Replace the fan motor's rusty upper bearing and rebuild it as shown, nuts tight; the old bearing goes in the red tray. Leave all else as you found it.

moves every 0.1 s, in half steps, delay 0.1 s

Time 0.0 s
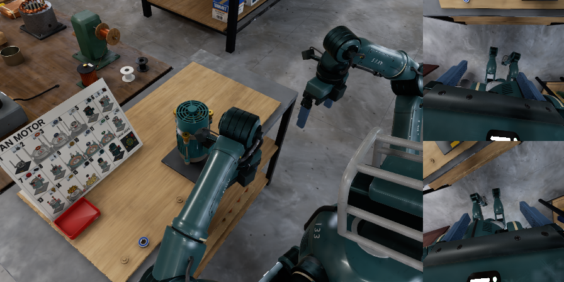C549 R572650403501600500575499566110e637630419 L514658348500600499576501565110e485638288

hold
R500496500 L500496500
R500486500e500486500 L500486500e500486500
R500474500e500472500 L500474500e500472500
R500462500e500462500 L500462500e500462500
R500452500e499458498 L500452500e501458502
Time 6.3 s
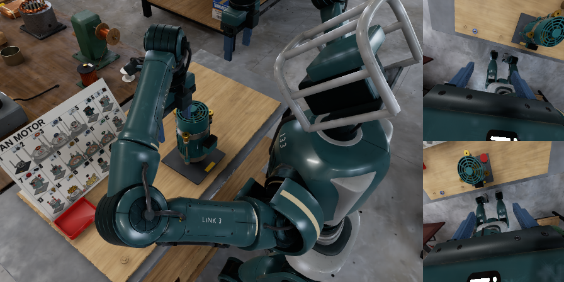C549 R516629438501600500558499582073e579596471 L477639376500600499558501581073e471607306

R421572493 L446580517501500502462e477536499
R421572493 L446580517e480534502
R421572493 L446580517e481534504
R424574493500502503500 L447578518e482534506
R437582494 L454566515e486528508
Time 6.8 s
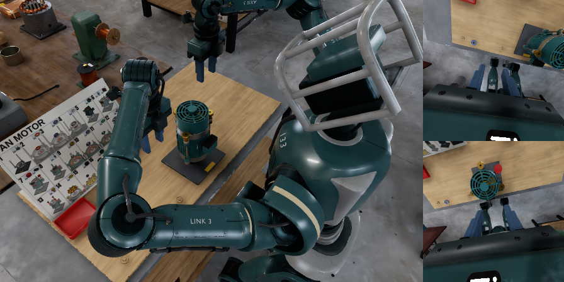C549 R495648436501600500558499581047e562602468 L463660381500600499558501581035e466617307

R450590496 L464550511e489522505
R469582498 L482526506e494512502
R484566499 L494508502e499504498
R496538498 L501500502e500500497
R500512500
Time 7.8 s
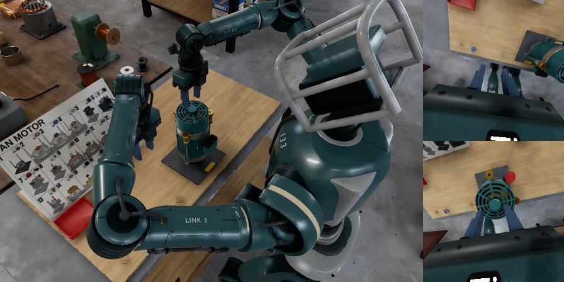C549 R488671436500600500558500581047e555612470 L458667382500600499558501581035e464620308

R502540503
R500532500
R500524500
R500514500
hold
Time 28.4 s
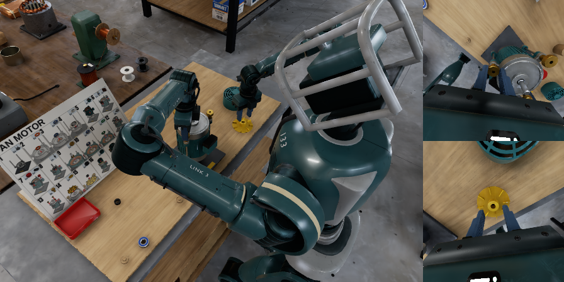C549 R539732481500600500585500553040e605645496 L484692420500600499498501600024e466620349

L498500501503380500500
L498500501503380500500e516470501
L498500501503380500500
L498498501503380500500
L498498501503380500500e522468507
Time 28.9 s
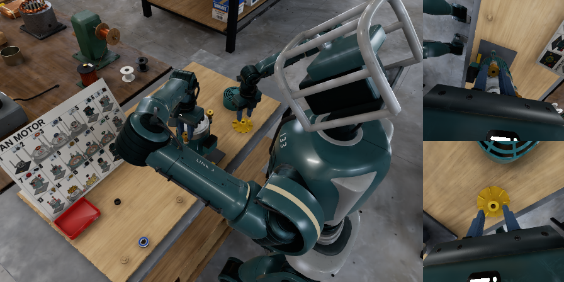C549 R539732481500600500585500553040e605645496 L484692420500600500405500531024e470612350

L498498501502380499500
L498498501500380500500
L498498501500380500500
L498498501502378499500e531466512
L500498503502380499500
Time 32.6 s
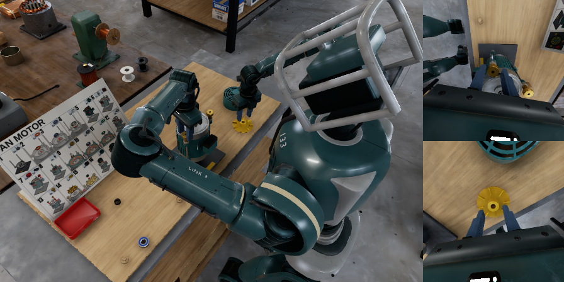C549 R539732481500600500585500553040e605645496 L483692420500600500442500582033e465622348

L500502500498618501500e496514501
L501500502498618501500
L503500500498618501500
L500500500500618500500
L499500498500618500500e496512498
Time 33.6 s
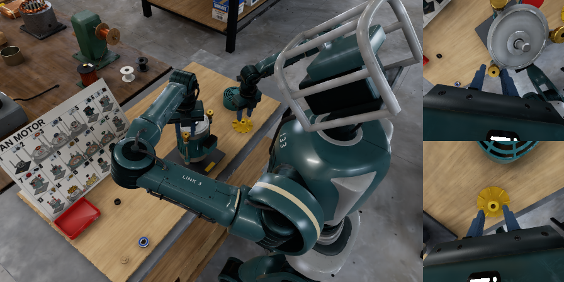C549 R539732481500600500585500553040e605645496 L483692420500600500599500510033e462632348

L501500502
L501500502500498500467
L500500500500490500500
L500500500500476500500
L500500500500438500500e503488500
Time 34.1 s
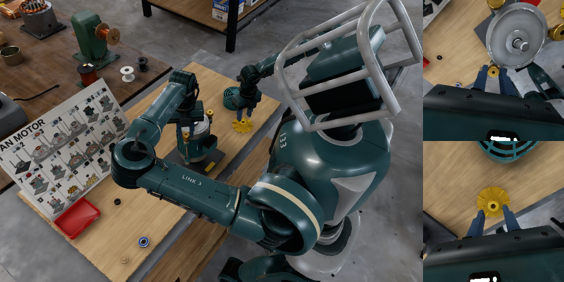C549 R539732481500600500585500553040e605645496 L484692420500600500599500513025e462632348

L500500500500402500500
L500500500500384500500
L500500500500380500500e504482499
L500500500502382499500
L500500500502382499500
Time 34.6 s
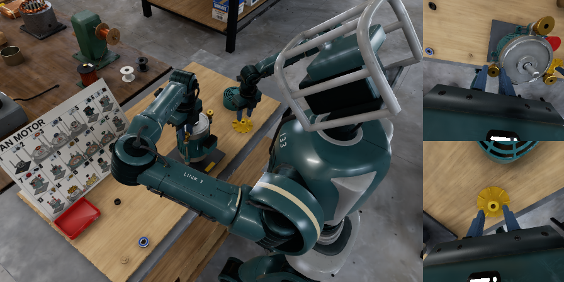C549 R539732481500600500585500553040e605645496 L484692420500600500546500589025e463627348

L500498500502382499500e507480500
L500498500502380499500
L500498500503380500500
L500498500503382500500
L500498500503382500500e510474500
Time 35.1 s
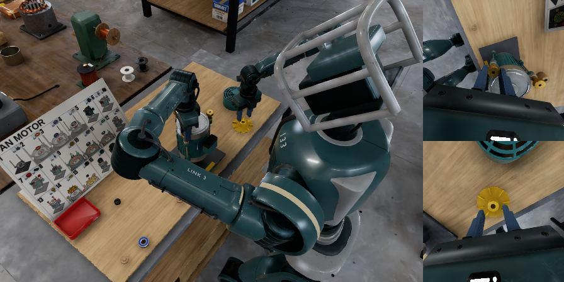C549 R539732481500600500585500553040e605645496 L484692420500600499451500587025e464623349

L498498501503382500500
R500500500 L498498501503382500500
L498498501503380500500
L498498501502380499500e515472504
L498498501500382500500
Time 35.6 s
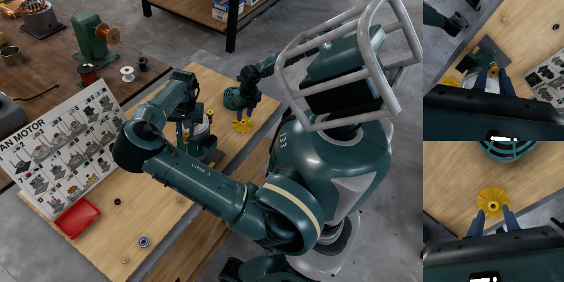C549 R539732481500600500585500553040e605645496 L484692420500600500400500495025e467618349

L498498501500382500500
L498498501502380499500
L498498501502380499500
L498498501502382499500e523466508
L498498501502382499500
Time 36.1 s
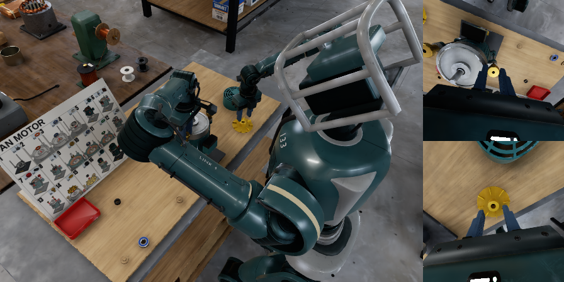C549 R539732481500600500585500553040e605645496 L484692420500600500469500405025e472609351

L498498501502380499500
L498496501502382499500
L498496501503390500500
L498496501501430502500
L498496501501474502500
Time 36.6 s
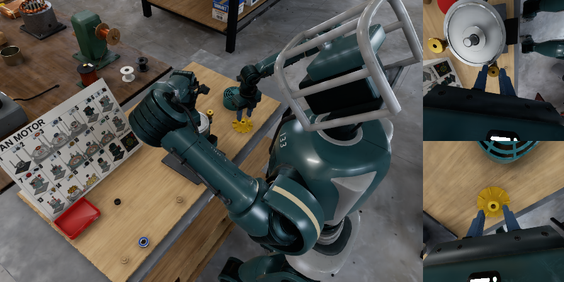C549 R539732481500600500585500553040e605645496 L484692420500600500566500425025e479602353

hold
hold
L498496501500510500514
L498496501500526500509
L500498500501564502500
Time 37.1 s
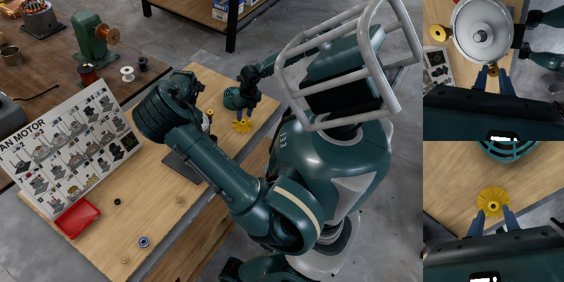C549 R538732481500600500584500553040e605645496 L484692420500600500568500427025e479602353

L502502499500600503500
L500502500498616501500
L500502500498618501500
L500502500498618501500e480526492
L500500500498618501500
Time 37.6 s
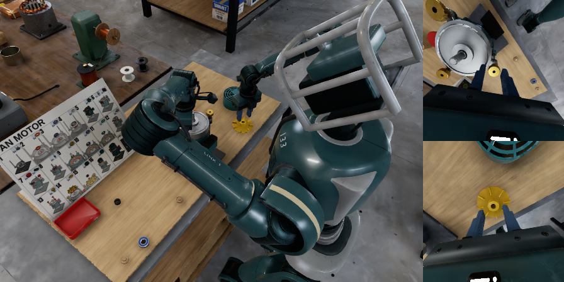C549 R538732481500600500585500553040e605645496 L484692420500600500489500401034e473608351

L500500500500620500500
L500502500500618500500
L500502500498618501500
L500500500498618501500e490518497
L500500500500618500500
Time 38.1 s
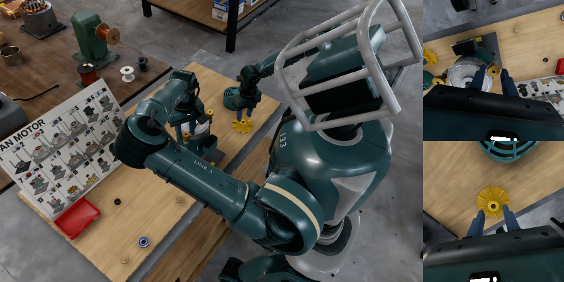C549 R538732481500600500585500553040e605645496 L484692420500600500403500475034e467617349

L500500500500618500500
L500502500500620500500
L500500500498620501500
L500500500500618503500e494514499
L500500500500618500500
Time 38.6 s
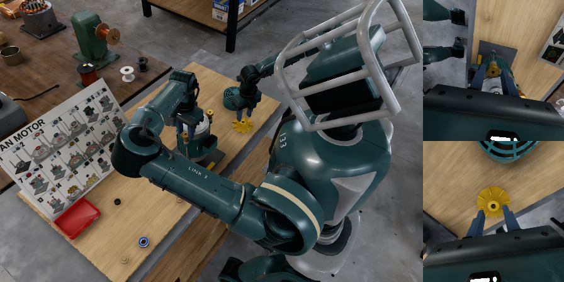C549 R538732481500600500585500553040e605645496 L484692420500600500434500575034e464623348

L503500500500620500500
L500502500498620501500
L500502500498618501500e496514501
L500500500498618501500
L500500500500618500500
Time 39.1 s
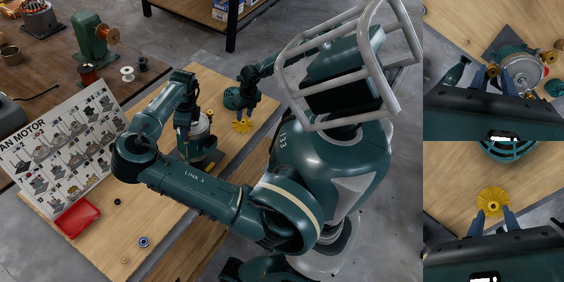C549 R538732481500600500585500553040e605645496 L484692420500600500537500593034e463628348

L500500500500618500500
L500500500498618501500e498508501
L501500502498610501500
L500502500500570500500
L500502500500526500500
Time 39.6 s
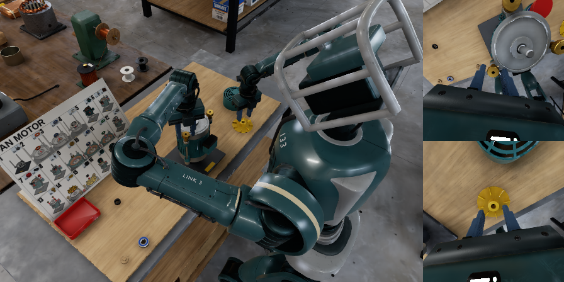C549 R539732481500600500585500553040e605645496 L484692420500600500598500522034e462631348

hold
hold
L500498500500490500466
L500500500500474500500
L500500500500438500500
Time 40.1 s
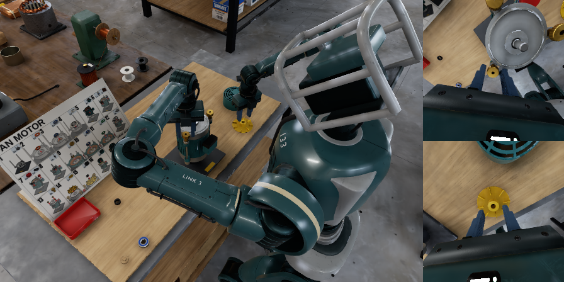C549 R538732481500600500585500553040e605645496 L484692420500600500599500516026e462631348

L500500500502402499500
L502500499502384499500e504482499
L502500499502380499500
L503500500502380499500
L503500500502382499500
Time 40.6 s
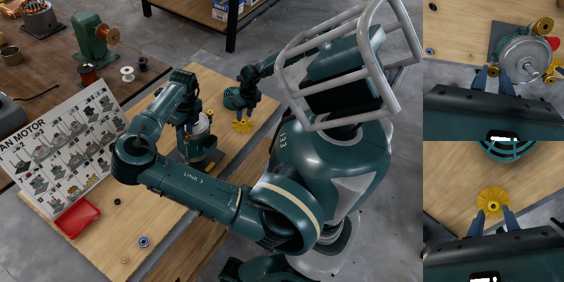C549 R538732481500600500585500553040e605645496 L483692420499600500546500589025e463627348

L503500500502382499500e507478500
L503500500503382498500
L503500500503382498500
L502500503503382498500
L502500503502380499500e508478501
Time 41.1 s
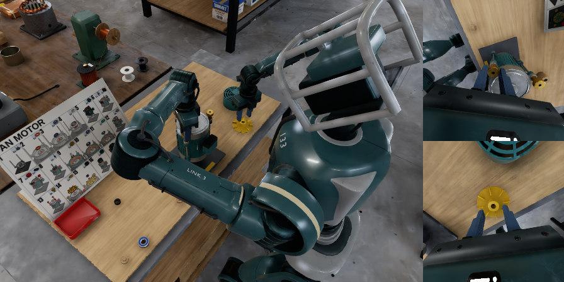C549 R538732481500600500584500553040e605645496 L483692420500600499442500581025e465623349

L502500503503382500500
L502498503503382500500
L501498504503382500500
L501498504503380500500e514472502
L501498504503380500500
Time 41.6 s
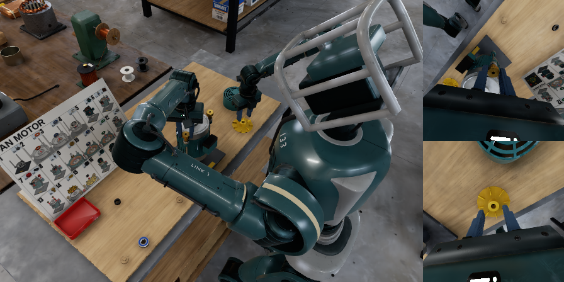C549 R538732481500600500585500553040e605645496 L484692420500600499401500485025e467617349

L500498503503382500500
L500498503503382500500e518470504
L500498503503380500500
L498498504502380499500
L497498502502382499500
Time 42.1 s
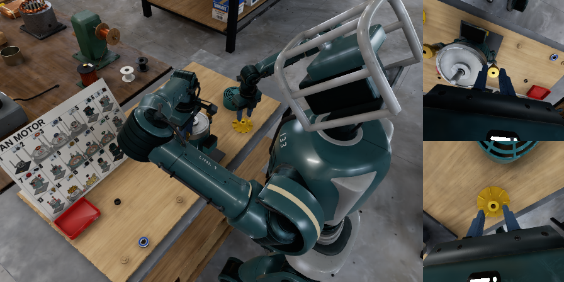C549 R539732481500600500585500553040e605645496 L484692420500600500459500409025e471610350

L498498501503382500500e527466507
L498498501503380500500
L498498501503388500500
L498498501503430500500
hold
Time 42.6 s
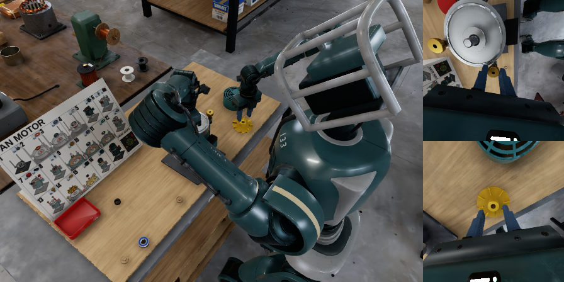C549 R539732481500600500585500553040e605645496 L484692420500600500561500421025e478603353

hold
hold
L497498500501510502515
L497498500501526502509
L500498500500562500500
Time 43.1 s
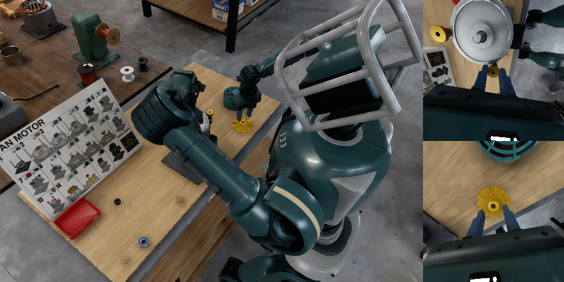C549 R538732481500600500585500553040e605645496 L484692420500600500566500425031e478603353

L502500499498598501500
L500502500498614501500
L500502500500618500500
L500502500500618500500e480526492
L500500500500618503500
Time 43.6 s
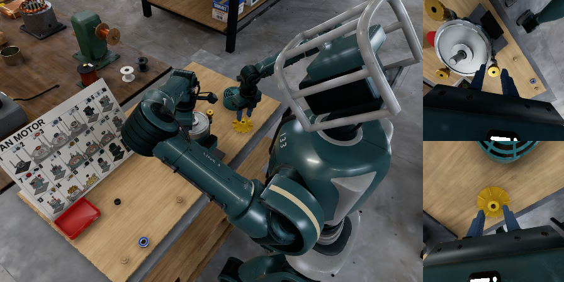C549 R538732481500600500585500553040e605645496 L484692420500600500489500401034e472609351

L500500500500618503500
L500502500500620500500
L500502500500620500500
L500500500498618501500e489520498
L502500499498618501500
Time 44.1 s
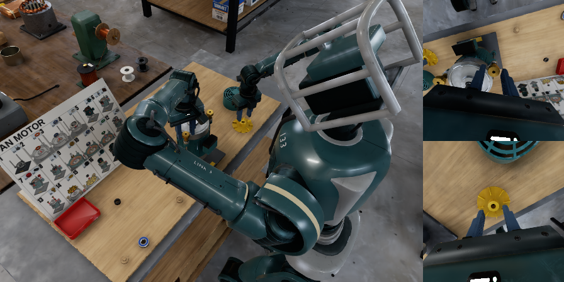C549 R538732481500600500585500553040e605645496 L484692420500600501403500475034e467617349

L500500500498618501500
L500502500500618500500
L500502500500620500500e493518497
L500500500498620501500
L500500500498618501500
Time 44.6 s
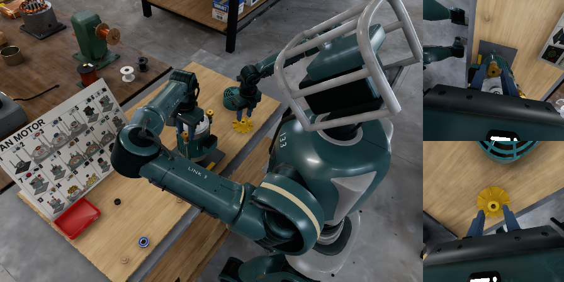C549 R538732481500600500585500553040e605645496 L484692420500600500426500568034e465622348

L500500500500618500500
L500502500500618500500e493516497
L500500500498618501500
L501500502498618501500
L501500502500620500500
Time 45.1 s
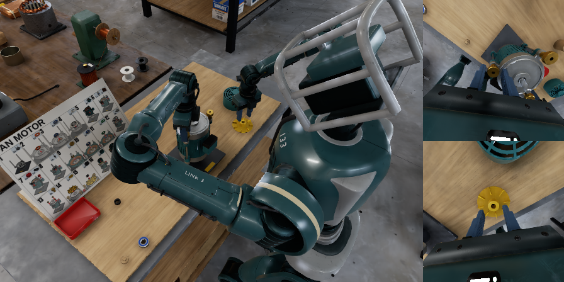C549 R538732481500600500585500553040e605645496 L484692420500600500526500596034e463627348

L500500500500618500500e496512498
L500500500500618503500
L500502500500610503500
L500502500500570500500
L498500501500526500500
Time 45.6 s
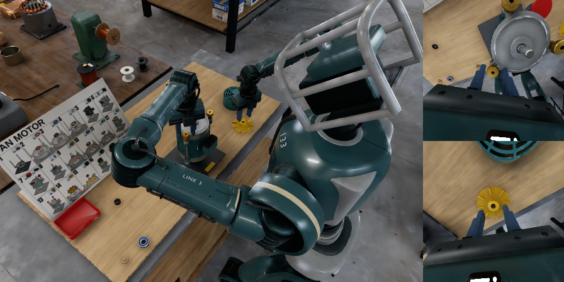C549 R539732481500600500585500553040e605645496 L484692420500600500599500515034e462632348

hold
hold
L500500500500490500466
L500500500500474500500
L500500500500438500500
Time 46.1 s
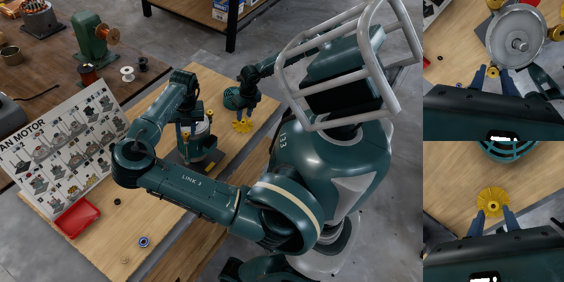C549 R538732481500600500585500553040e605645496 L484692421500600500599500513029e462632348

L502500499500402497500e503484498
L502500499502384499500
L502500499502382499500
L503500500502382499500
L503500500500382497500e507480503
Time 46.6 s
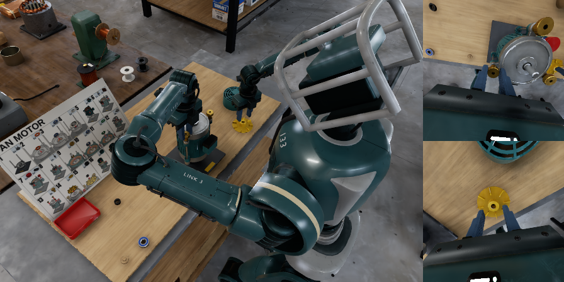C549 R538732481500600500585500553040e605645496 L483692420499600500546500589025e463628348

L503498500502380499500
L504498502502380499500
L504498502503382498500
L504498502503382498500
L504498502502382499500e510474500
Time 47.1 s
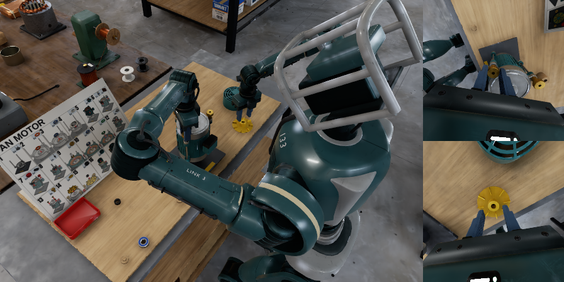C549 R538732481500600500585500553040e605645496 L483692420500600499442501581025e464623348

L502498503503382500500
L502498503503380500500
L502498503503380500500
L501498504503382500500
L501498504503382500500e515472504
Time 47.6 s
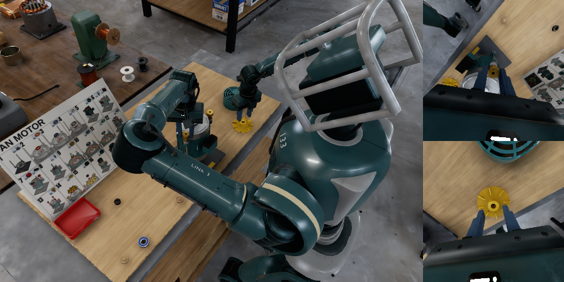C549 R538732481500600500585500553040e605645496 L484692420500600499401500484025e467617349

L501498504503382500500
L501498504503382500500
L500498503503382500500
L500498503503380500500e522468507
L500498503502380499500
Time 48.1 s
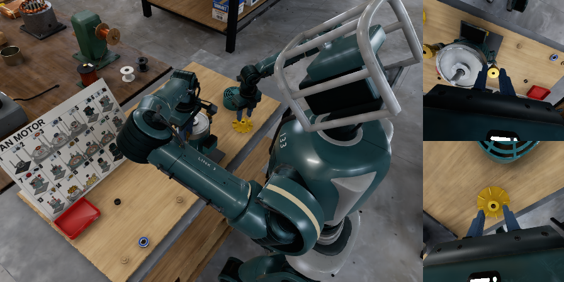C549 R539732481500600500585500553040e605645496 L484692420500600500469500405025e472610351

L500498503502382499500
L498496501503382500500
L498496501503390500500
L498496501503430500500
hold
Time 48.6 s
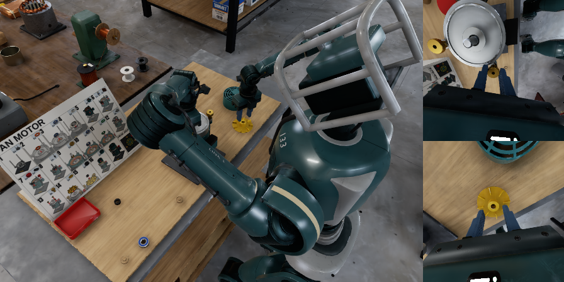C549 R538732481500600500585500553040e605645496 L484692420500600500561499420025e477604353

L500496500501496502500
hold
hold
L500496500501510502515
L500496500501526502509e498500497
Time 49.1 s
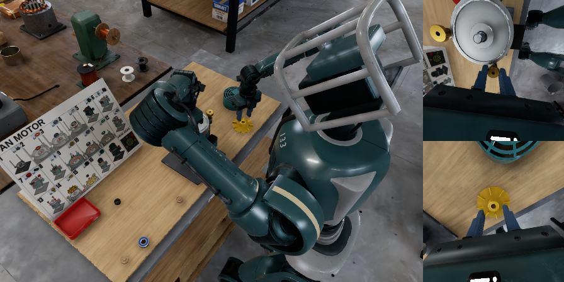C549 R538732481500600500585500553040e605645496 L484692420500600500568500426030e477603353

L499500498500560500500
L499504498500594500500
L500504500498612501500
L500502500498616501500
L500500500498614501500e481526494
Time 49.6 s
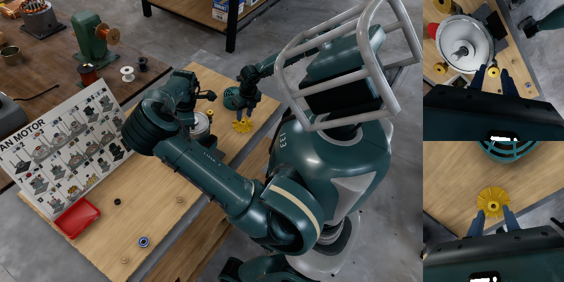C549 R538732481500600500585500553040e605645496 L484692420500600500502500400034e473607351

L500500500500614500500
L500500500500616500500
L500502500501614502500
L500502500500614503500e488520497
L499500498498614501500
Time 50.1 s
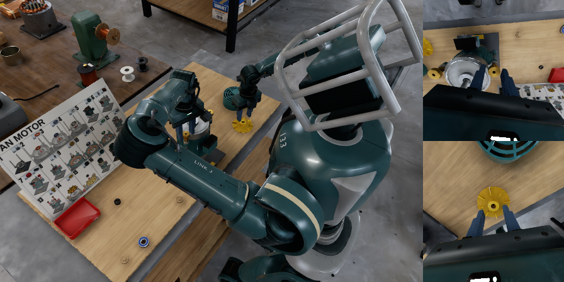C549 R538732481500600500585500553040e605645496 L484692420500600500414500450034e468615349

L500500500498616501500
L500502500500616500500
L500502500500616500500e493518497
L500500500498614501500
L500498500498614501500
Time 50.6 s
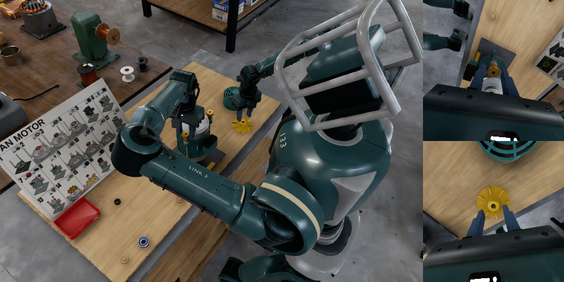C549 R538732481500600500585500553040e605645496 L484692420500600500414500552034e465621349

L500500500498616501500
L500502500500616500500e493516497
L500502500500614500500
L500500500500614500500
L500500500498614501500
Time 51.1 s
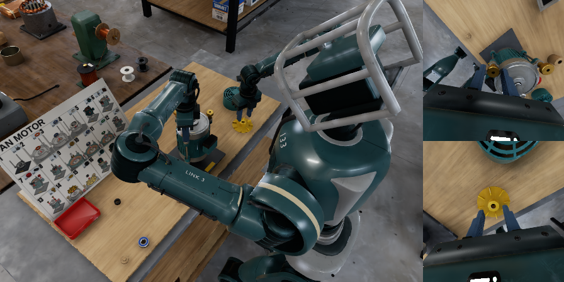C549 R539732481500600500585500553040e605645496 L484692420500600500504500600034e463626348

L498500501498616501500e497512502
L500500500498608501500
L500502500500568500500
hold
L500500500500504500500
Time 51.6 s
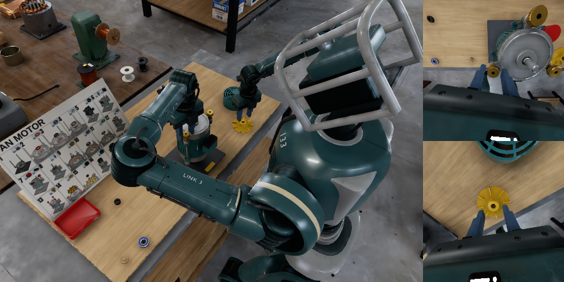C549 R538732481500600500585500553040e605645496 L484692420500600500577500564034e462630348

hold
L500500500500498500466
L500500500500490500500
L500500500500474500500
L500500500500438500500
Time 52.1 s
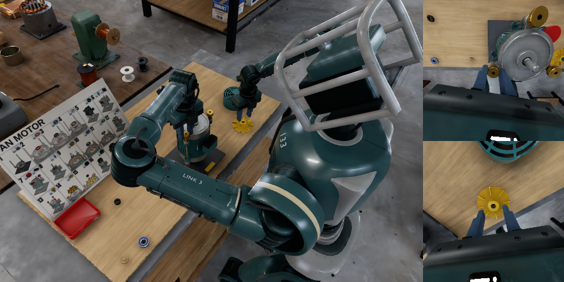C549 R538732481500600500585500553040e605645496 L484692420500600500571500570025e462630348

L500500500500404500500
L501500502502388499500e506480501
L501500502502386499500
L501500502502386499500
L501498502502384499500
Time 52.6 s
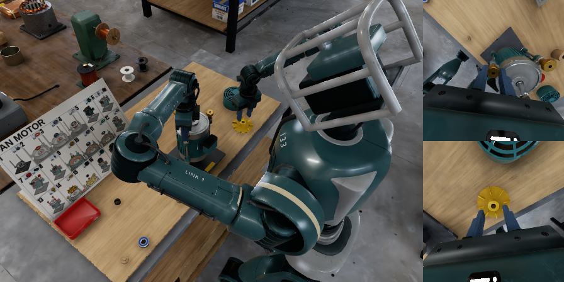C549 R538732481500600500585500553040e605645496 L483692420500600500481500598025e463626348

L501498502502384499500e507480500
L502498503503386500500
L502498503503386500500
L502498503503384500500e510476500
L502498503503384500500
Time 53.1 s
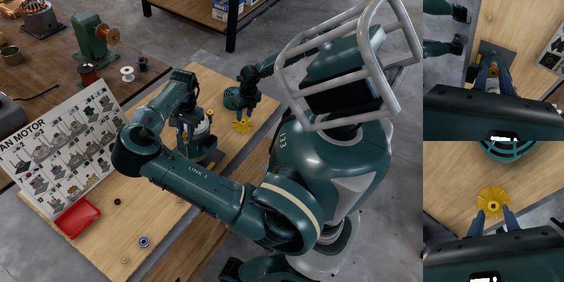C549 R538732481500600500584500553040e605645496 L484692420500600499409500541025e465622349

L502498503503384500500
L501498504503386500500
L501498504503386500500e514472502
L501498504503384500500
L501498504503384500500
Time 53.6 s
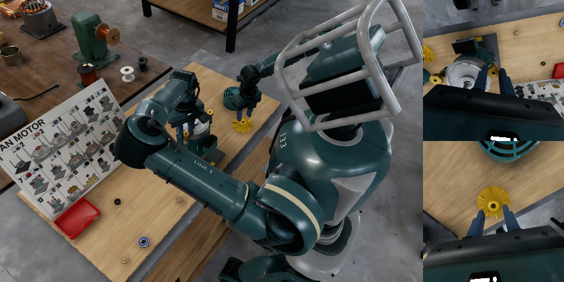C549 R539732481500600500585500553040e605645496 L484692420500600499427500431025e469614350

L501498504503386500500
L501498504503386500500e521470505
L500498503503384500500
L500498503503384500500
L500498503502386499500
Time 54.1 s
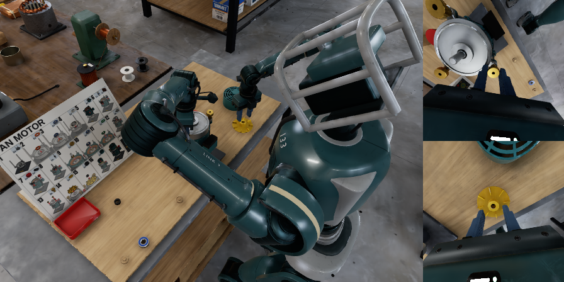C549 R539732481500600500585500553040e605645496 L484692420500600500525500403025e474607352

L501496502502394499500
L501494502502434499500
L501492502502476499500
hold
L501496502500500500500
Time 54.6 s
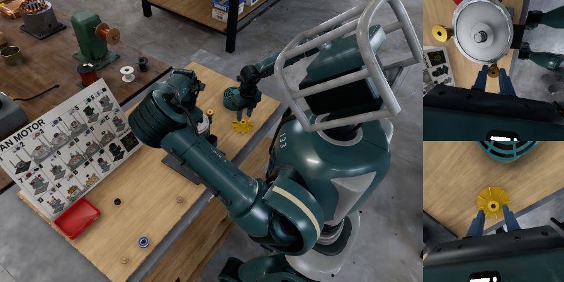C549 R538732481500600500585500553040e605645496 L484691420500600500570500428025e477603352

hold
hold
R499472498500514500495 L500476500
R498444497500534500500 L499454498500504500500e508478484
R493434493500566500500 L488442487501528502500e501482470
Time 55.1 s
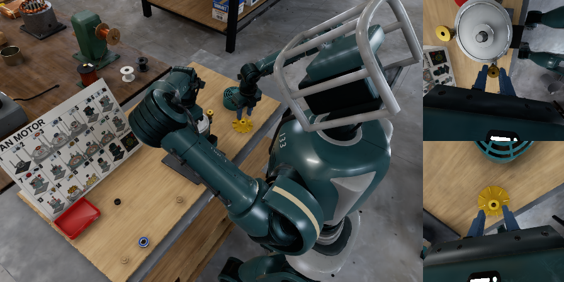C549 R538728481500600500588500547035e606645496 L484688420500600500569500428025e477602352

R488438487500592500500 L473450473500554500500e485498454
R479442481500606500500 L451484452500576500500
R475444476498608501500e479476498 L433522437498592501500
R473448473498608501500e474476499 L432556436498598501500
R470450472498610501500e468472496 L439574443498598501500
